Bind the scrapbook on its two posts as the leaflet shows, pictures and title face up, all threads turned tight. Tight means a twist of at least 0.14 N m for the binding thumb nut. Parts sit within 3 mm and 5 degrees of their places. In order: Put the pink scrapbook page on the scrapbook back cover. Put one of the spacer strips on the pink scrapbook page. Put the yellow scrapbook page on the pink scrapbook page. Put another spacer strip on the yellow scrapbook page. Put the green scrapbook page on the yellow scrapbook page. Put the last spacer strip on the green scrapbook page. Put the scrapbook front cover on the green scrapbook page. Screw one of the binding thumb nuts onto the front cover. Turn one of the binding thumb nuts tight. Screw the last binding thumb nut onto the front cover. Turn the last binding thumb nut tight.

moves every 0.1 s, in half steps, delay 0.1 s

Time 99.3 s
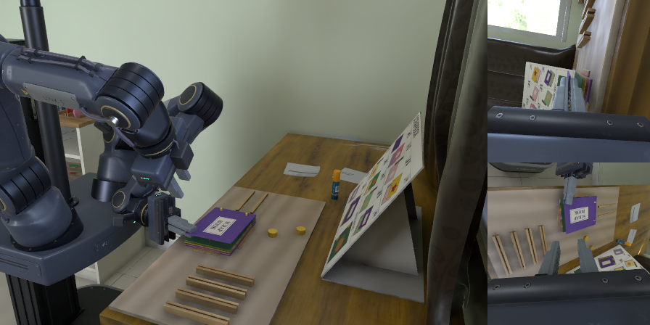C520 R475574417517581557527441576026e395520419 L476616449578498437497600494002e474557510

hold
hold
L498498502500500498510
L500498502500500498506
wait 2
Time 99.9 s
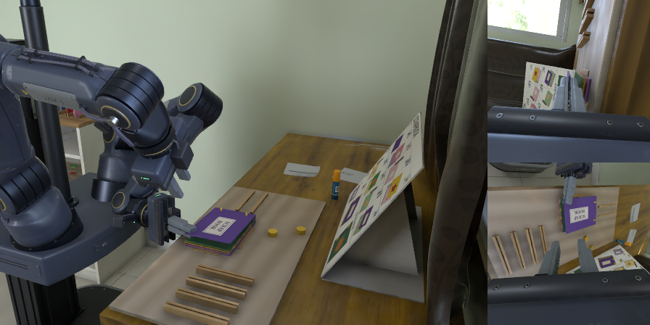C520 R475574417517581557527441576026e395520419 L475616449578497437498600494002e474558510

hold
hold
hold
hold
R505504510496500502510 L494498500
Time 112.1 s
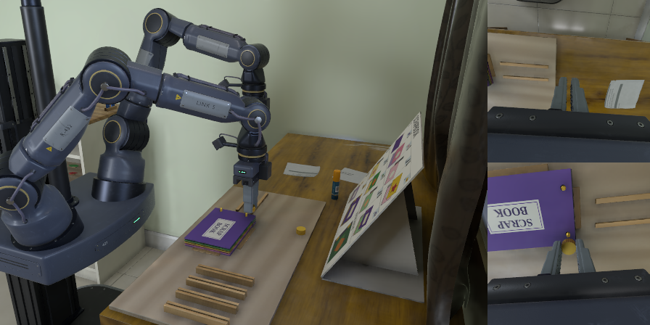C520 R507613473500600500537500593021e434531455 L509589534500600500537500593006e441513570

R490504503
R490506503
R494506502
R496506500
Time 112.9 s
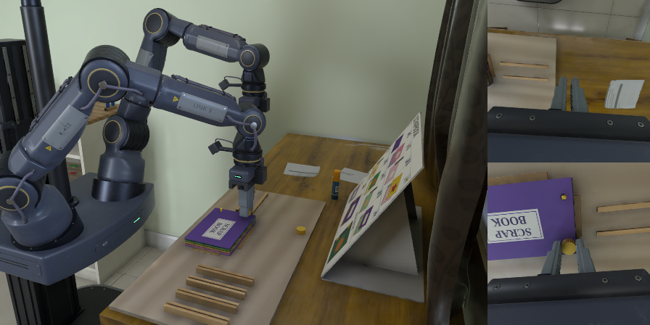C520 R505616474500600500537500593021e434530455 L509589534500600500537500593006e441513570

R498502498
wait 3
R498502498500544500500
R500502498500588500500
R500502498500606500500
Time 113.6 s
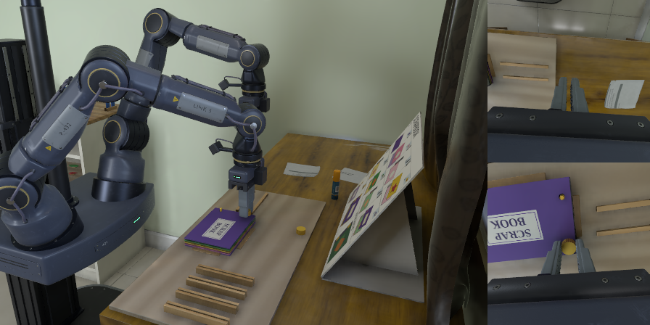C520 R505616474500600500547500588021e434530456 L509589534500600500537500593006e441513570

R500502498498606498500
R500502498498608498500
R500502498500608500500
R500502498500608500500
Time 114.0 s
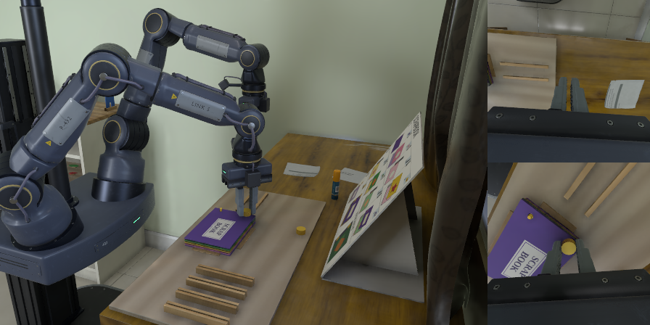C520 R505616474500600500595500530021e433529463 L509589534500600500537500593006e441513570

R500502498498608500500
R500502498498610500500
R500502498500608500500
R500502496500608498500
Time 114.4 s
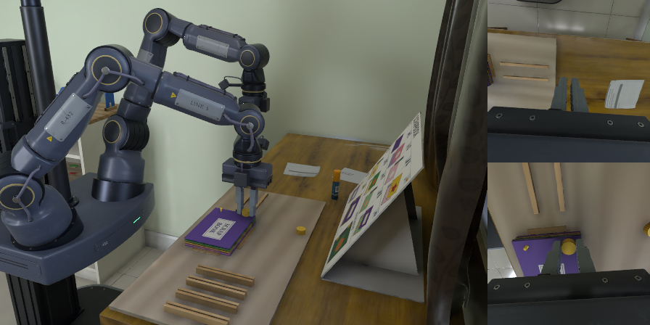C520 R505616474499600500589500455021e432529469 L509589534500600500537500593006e441513570

R498502496498600498500
R500502496498564500500
hold
hold
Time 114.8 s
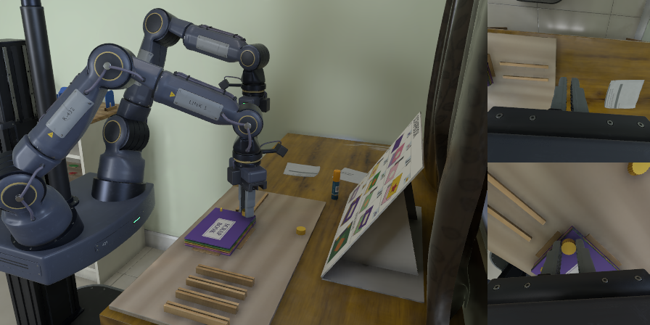C520 R505617474500600500542500409021e432530475 L509589535500600500537500593006e441513570

hold
R498498498500500500500
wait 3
R498498498500500500510
R498498498500500500507
hold
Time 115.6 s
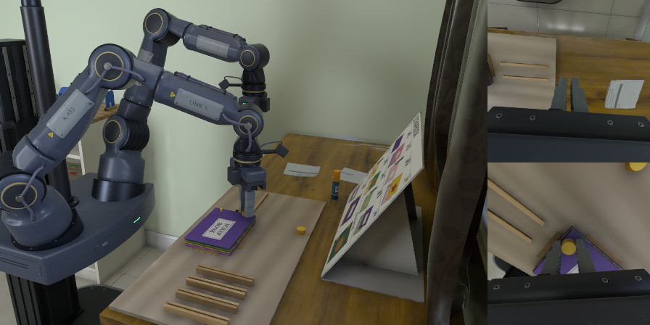C520 R505616474499600500541500409021e432530475 L509589535500600500537500593006e441513570

hold
R498500500500484500500
R498502498500444498500
R498502498500408498500
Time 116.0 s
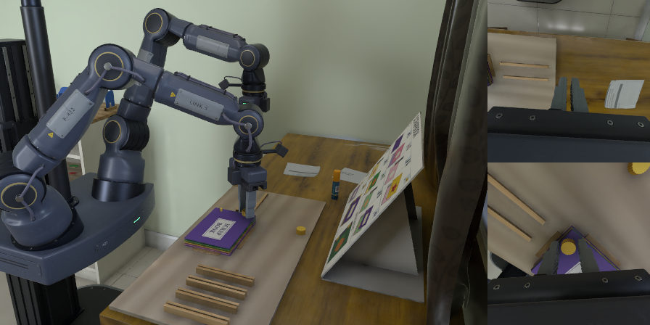C520 R505617474499600500549500413028e432530475 L509589535500600500537500593006e441513570

R498500498500394500500
R498498500500392500500
R498498500500390500500
R498498500500390500500
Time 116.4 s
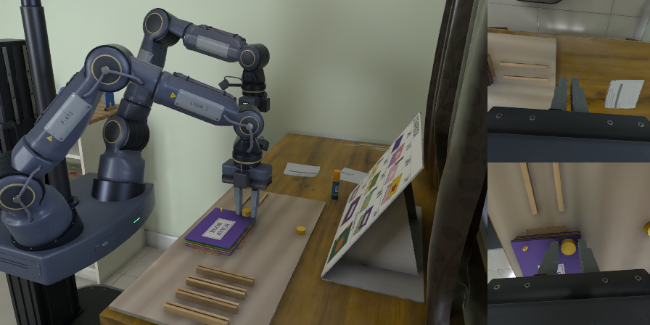C520 R505617474500600499596500472028e432529469 L509589534500600500537500593006e441513570

R498496498500390500500
R498496498502390500500
R498498500502394500500
R498500500500392500500
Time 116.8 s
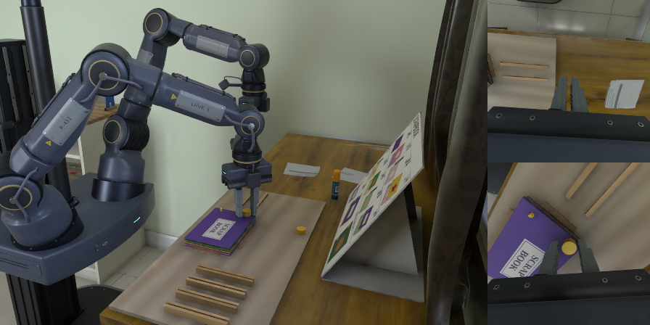C520 R505617474500600500587500550028e433529462 L509589534500600500537500593006e441513570

R498498500500390500500
R498498500500390500500
R498498498500390500500
R498498498500390500500
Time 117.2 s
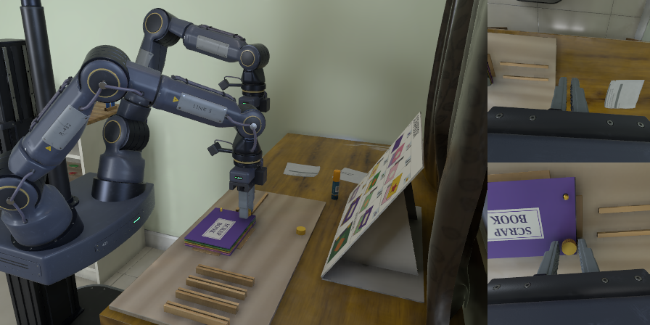C520 R505617474500600500524500597028e434530455 L509589534500600500537500593006e441513570

R498498500500392500500
R498498500500392500500
R498498500500390500500
R498498500500392500500
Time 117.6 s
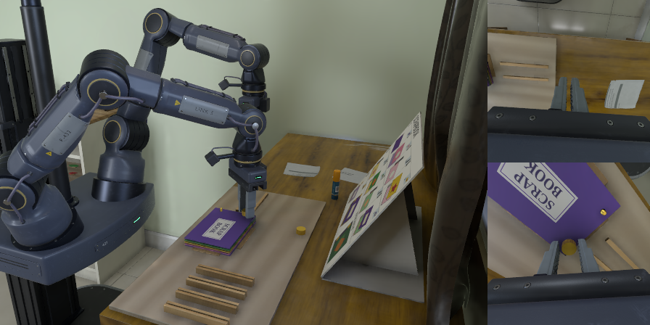C520 R505616474500600500446500584028e435532449 L509589534500600500537500593006e441513570

R498500500500392500500
R498500498500392500500
R498498498502392500500
R498498500502392500500
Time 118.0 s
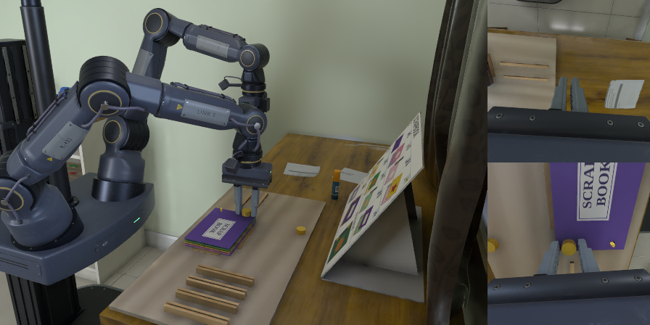C520 R505616474500600500402500520028e436534444 L509589534500600500537500593006e441513570

R498498500500390500500
R498498500500392500500
R498498500500392500500
R498498500500390498500
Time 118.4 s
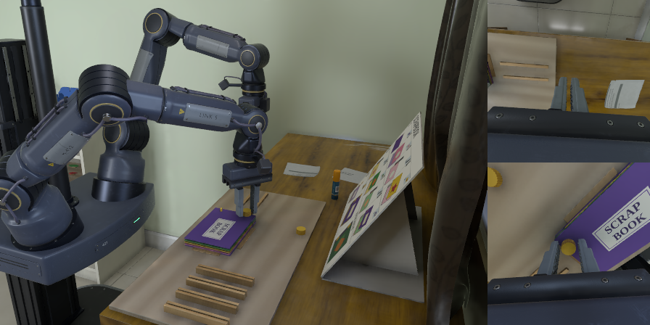C520 R505616474499600500418499443028e437538439 L509589534500600500537500593006e441513570

R498500500502392498500
R496500498500394500500
R498498498500392500500
R498498500500408500500
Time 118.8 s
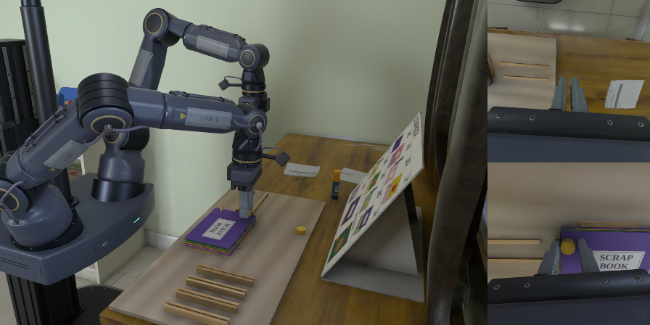C520 R505616474500600499484499401028e438541435 L509589534500600500537500593006e441513570

R498498500500450500500
hold
hold
R500498500500500500484
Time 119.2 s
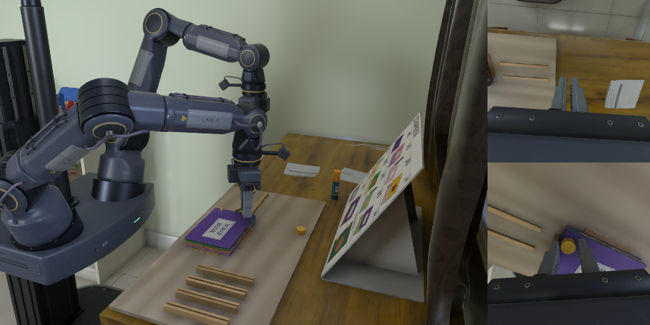C520 R505616474500600499516500401028e439543434 L509589534500600500537500593006e441513570

hold
R498500500
hold
hold
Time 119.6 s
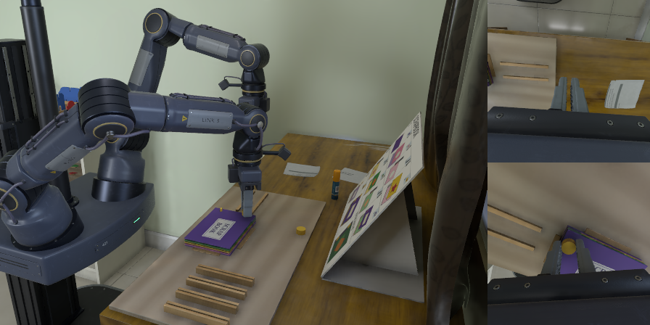C520 R505616474500600499516499401021e439543434 L509589534500600500537500593006e441513570

hold
R498500498500504500500
R498500498500538500500
R498500498500580500500
R498500498500604500500e495488512
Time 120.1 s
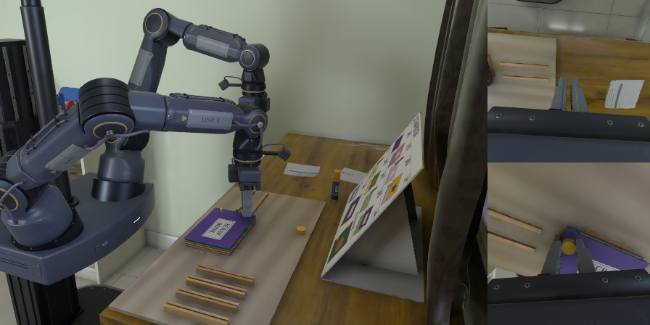C520 R505616474500600500506500400021e439542434 L509589534500600500537500593006e441513570

R498500498500610500500
R498500498500608500500
R498500498500612500500
R498500498498610500500
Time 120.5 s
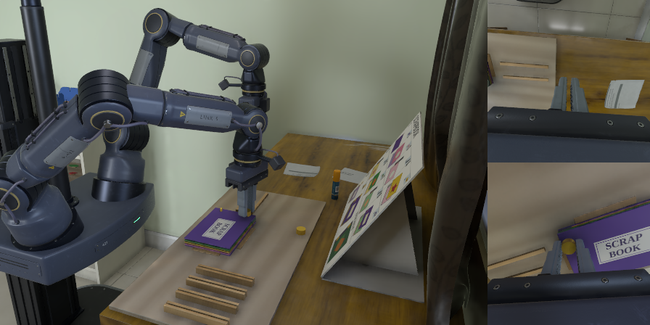C520 R505616474500600500433500425021e438539437 L509589535500600500537500593006e441513570

R498500498498610500500
R498500498500608500500
R498500498500610500500
R498500498498610500500
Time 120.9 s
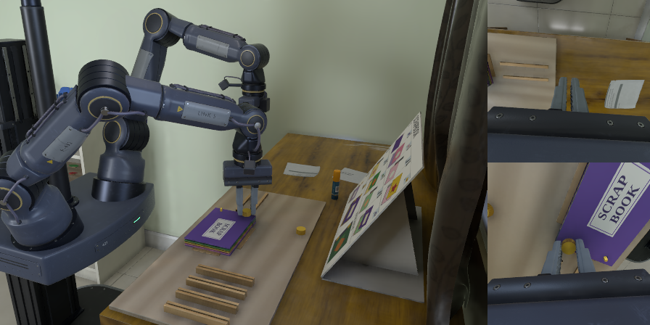C520 R505616474500600501400500497021e436535442 L509589535500600500537500593006e441513570

R498500498498610500500
R498500498500610500500
R498500498500612500500
R498500498500612502500
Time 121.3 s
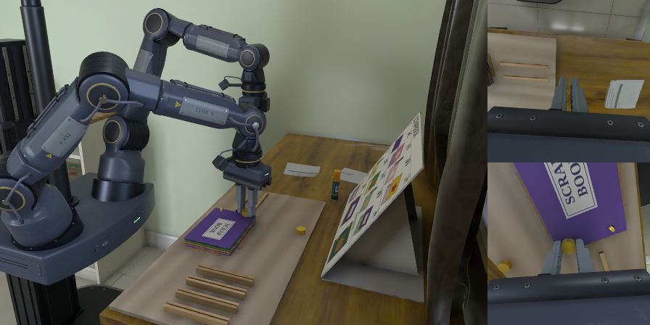C520 R505616474500600500428500570021e435532447 L509589535500600500537500593006e441513570

R498500498500608502500
R498500498500610500500e497494522
R498500498498610500500
R498500498498610500500
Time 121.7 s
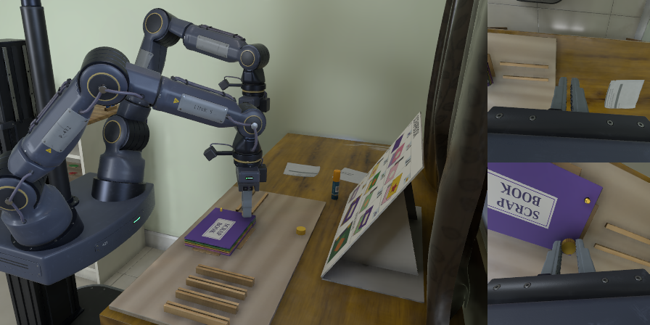C520 R505616474500600501502499600021e434530453 L509589535500600500537500593006e441513570

R498500498500612500500
R498500498500610500500
R498500498498610500500
R498500498498610500500
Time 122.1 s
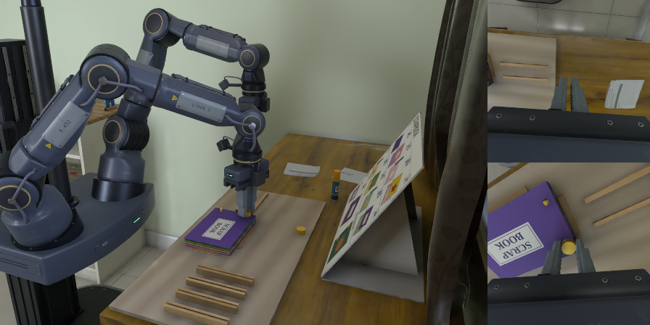C520 R505616474500600501574499567021e433529459 L509589535500600500537500593006e441513570

R498500498498610500500
R498500498500608500500
R498500498500610500500
R498500498498610500500
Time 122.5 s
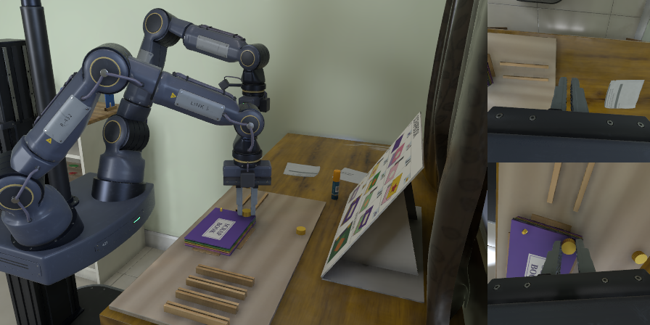C520 R505616474500600500600500493021e432529466 L509589535500600500537500593006e441513570

R498500498498610500500
R498500498500610500500
R498500498500608500500
R498500498500572500500
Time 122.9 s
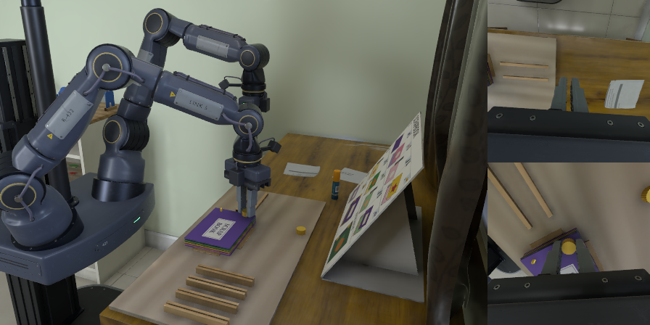C520 R505616474500600500563500422021e432529473 L509589535500600500537500593006e441513570

R498498498500532500500
hold
hold
R498498498498498500510
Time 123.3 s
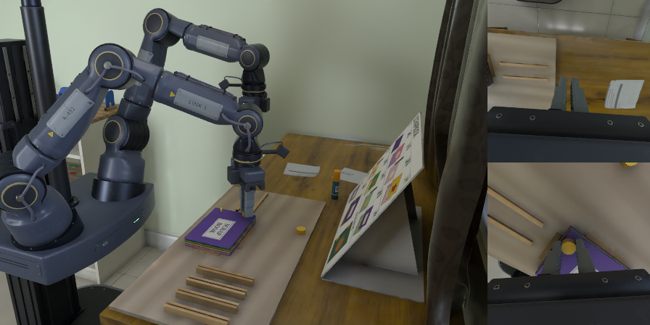C520 R505616474500600500535500406021e431530476 L509589535500600500537500593006e441513570

R498498498498498500507
hold
hold
R498498498500496500500
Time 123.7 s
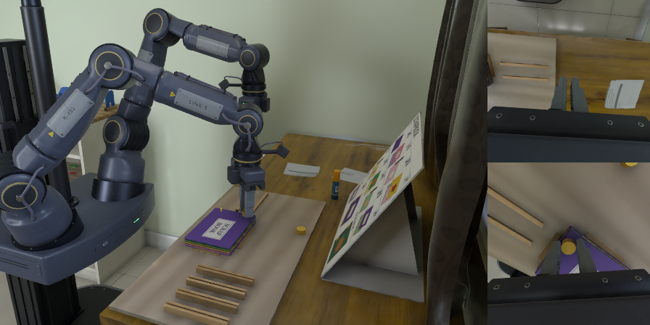C520 R505616474500600499535500406030e432530476 L509589535500600500537500593006e441513570

R498500500500464500500
R498500500502422500500
R498498500502396500500
R498498498500388500500
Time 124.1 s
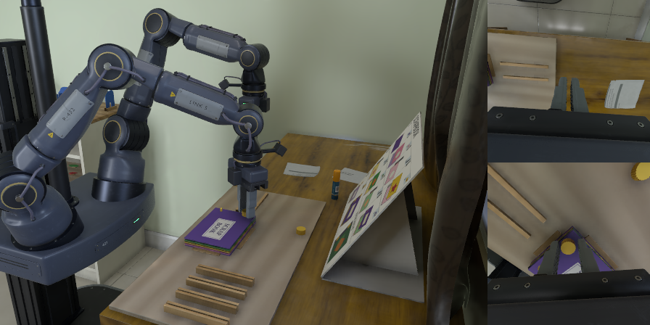C520 R505617474500600500559500419028e432529474 L509589535500600500537500593006e441513570

R498498500500390500500
R498498500500392500500
R498498498500390500500
R498498498502390500500
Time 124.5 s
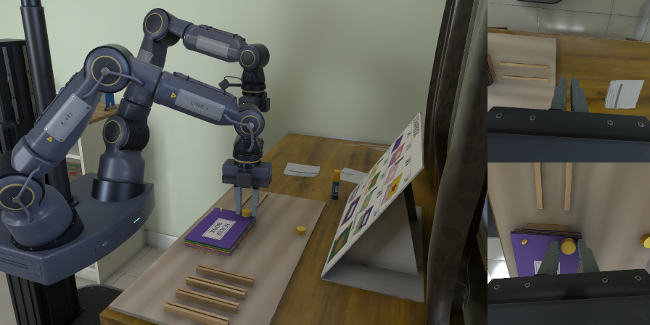C520 R505616474500600499599500488028e432529467 L509589534500600500537500593006e441513570

R498500500502390500500
R498500500500392500500
R496498500500390500500
R498498498500390500500
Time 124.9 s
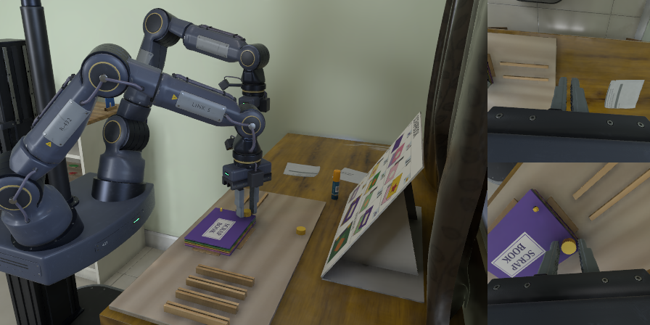C520 R505617474500600500577500564028e433529460 L509589534500600500537500593006e441513570

R498498498500390500500
R498498500502392500500
R498498500502390500500
R498500500500390500500
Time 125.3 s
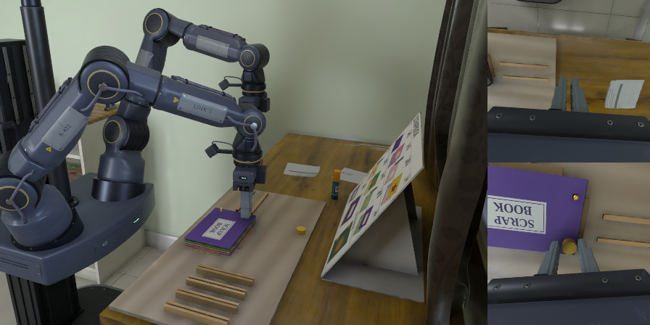C520 R505616474500600500506500600028e434530453 L509589534500600500537500593006e441513570

R498500500500392500500
R498498500500392500500
R498498498500390498500
R498498498500390500500
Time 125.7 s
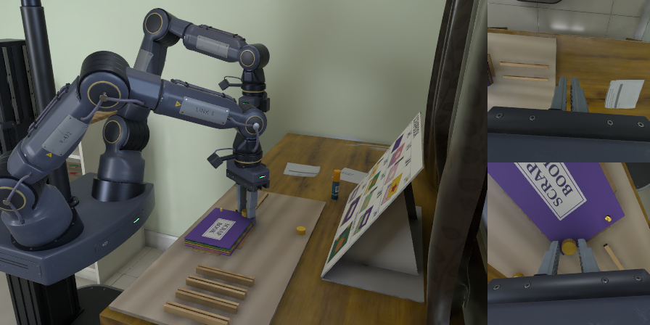C520 R505616474500600500432500574028e435533448 L509589534500600500537500593006e441513570

R498498498500390500500
R498500500500390500500
R496500500500390500500
R498500500502390500500
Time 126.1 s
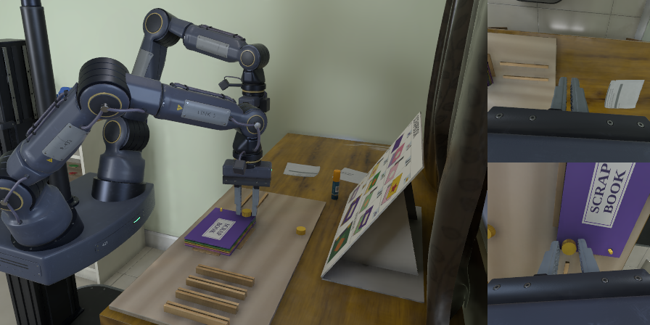C520 R505616474500600500400500502028e436535443 L509589534500600500537500593006e441513570

R498498500502390500500
R498498498500392500500
R498498500500390498500
R498500500500390498500e508522475
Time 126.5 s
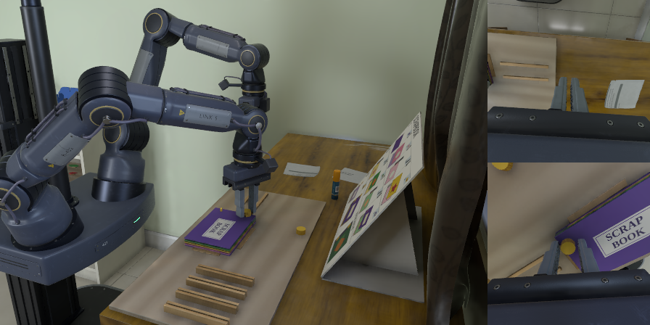C520 R505616474499600500430499429028e438539438 L509589534500600500537500593006e441513570

R498500500500388500500
R500498498500394500500
R500498500500426500500
R498500500500472500500
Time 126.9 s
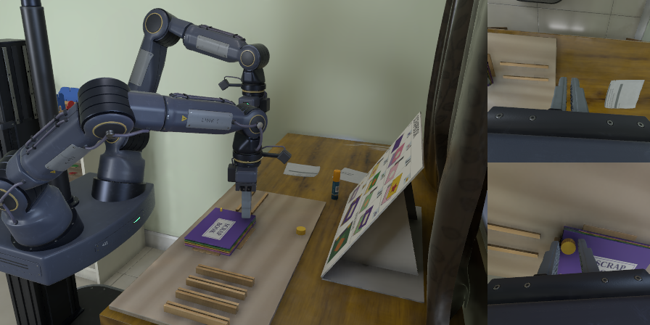C520 R505616474500600499504499400028e439543433 L509589534500600500537500593006e441513570

hold
hold
R498498500500500500484
hold
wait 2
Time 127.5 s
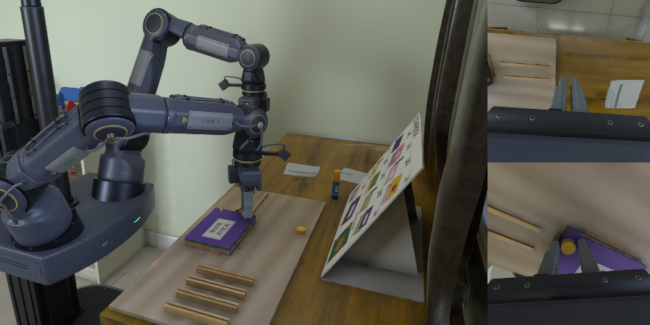C520 R505617474500600499517499401027e440544433 L509589534500600500537500593006e441513570

R498498498
hold
R498498498500518500500
R498498498500558500500
